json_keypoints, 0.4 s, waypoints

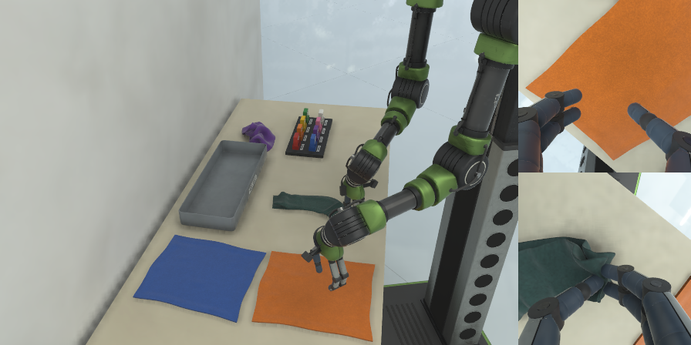R 311 -1 49, -5 15 -99, -28 95 16, 0, tips 0 -10 145, 12 5 146, -12 5 147. L 474 303 117, 0 0 -100, 41 -91 0, 52, tips 0 35 145, 12 -34 147, -12 -34 147. Base. Camera 718 1218 1080, -7 -83 -55, -99 11 -4
{"right": {"points": [317.5, -19.2, 167.9, 313.9, -10.5, 47.8, 308.4, 8.5, 51.0], "thumb": [0.0, -9.8, 144.7], "index": [11.5, 4.6, 146.4], "middle": [-11.5, 4.5, 146.5]}, "left": {"points": [473.6, 302.9, 236.9, 488.3, 270.1, 116.9, 458.8, 335.4, 116.9], "thumb": [0.0, 34.9, 145.4], "index": [11.5, -33.5, 146.7], "middle": [-11.5, -34.3, 146.6]}, "base": [0.0, 0.0, 0.000]}

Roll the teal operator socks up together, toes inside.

{"right": {"points": [323.3, -37.7, 172.7, 316.7, -17.4, 54.2, 311.2, 1.1, 59.3], "thumb": [0.0, 2.5, 139.4], "index": [11.5, -5.4, 141.7], "middle": [-11.5, -5.2, 142.0]}, "left": {"points": [473.8, 302.8, 236.8, 488.6, 269.7, 116.9, 458.8, 335.7, 116.8], "thumb": [0.0, 35.5, 145.3], "index": [11.5, -34.4, 146.5], "middle": [-11.5, -33.3, 146.6]}, "base": [0.2, 0.3, 0.000]}
